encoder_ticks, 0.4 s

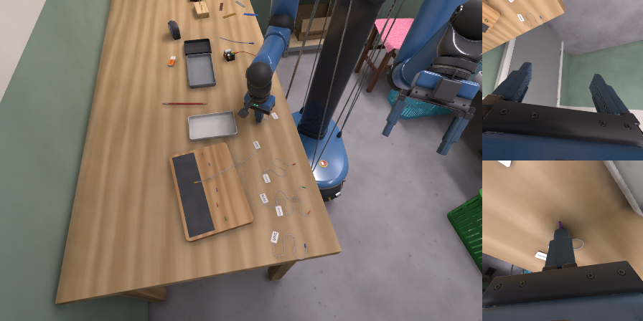R joints -12 -2 104 2 -110 -170, 379 -148 15, -16 0 -99, 3 -100 0, 0. L joints 6 14 137 1 -110 -6, 533 257 323, 66 5 -75, 0 100 6, 94. Torso joints 690. Camera 976 100 739, -47 -25 -85, -48 88 0
1917,2020,3227,2068,795,119,0,2114,2204,3612,2063,800,1978,94,690

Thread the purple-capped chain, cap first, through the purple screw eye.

1917,2020,3227,2068,797,119,14,2115,2203,3612,2063,800,1978,94,690
